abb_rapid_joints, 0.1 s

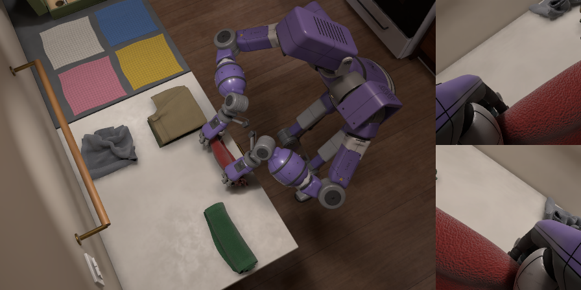R joints 94 38 -77 115 33 -83 75, 529 -73 851, 3 3 -100, 100 0 3, 28, tips 15 24 125, 21 66 125, 4 67 125, -13 62 122. L joints 71 33 -49 116 24 -91 56, 528 92 850, 2 -4 -100, -100 0 -2, 27, tips 16 -25 125, 21 -67 125, 4 -66 125, -12 -61 121. Torso joints 376. Base. Camera 862 623 2415, -20 -39 -90, -89 46 0
T_ROB_R: MoveAbsJ [93.6,38.0,-76.8,115.4,33.0,-83.0,75.1], vmax, fine, tool0;
T_ROB_R: g_MoveTo 28.1;
T_ROB_R: Set_thumb [15.2,23.8,124.6];
T_ROB_R: Set_index [21.0,66.5,125.4];
T_ROB_R: Set_middle [3.9,67.3,124.9];
T_ROB_R: Set_ring [-12.7,61.9,121.9];
T_ROB_L: MoveAbsJ [71.5,32.6,-49.2,116.5,24.1,-91.0,55.6], vmax, fine, tool0;
T_ROB_L: g_MoveTo 26.8;
T_ROB_L: Set_thumb [15.6,-24.8,124.5];
T_ROB_L: Set_index [21.2,-67.4,125.2];
T_ROB_L: Set_middle [3.9,-65.8,124.9];
T_ROB_L: Set_ring [-12.3,-61.2,121.4];
Set_torso [376.3];
Set_base [0.0,0.0,0.0];

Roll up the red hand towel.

T_ROB_R: MoveAbsJ [94.2,37.2,-76.4,117.5,29.8,-84.6,76.7], vmax, fine, tool0;
T_ROB_R: g_MoveTo 26.7;
T_ROB_R: Set_thumb [15.2,24.9,124.5];
T_ROB_R: Set_index [20.8,65.9,124.7];
T_ROB_R: Set_middle [3.9,66.4,125.7];
T_ROB_R: Set_ring [-12.7,61.9,121.7];
T_ROB_L: MoveAbsJ [71.2,34.7,-48.1,119.8,22.4,-90.2,55.8], vmax, fine, tool0;
T_ROB_L: g_MoveTo 25.1;
T_ROB_L: Set_thumb [14.8,-25.0,123.9];
T_ROB_L: Set_index [21.2,-66.5,125.2];
T_ROB_L: Set_ring [-12.3,-60.8,121.4];
Set_base [-0.2,0.0,0.0];
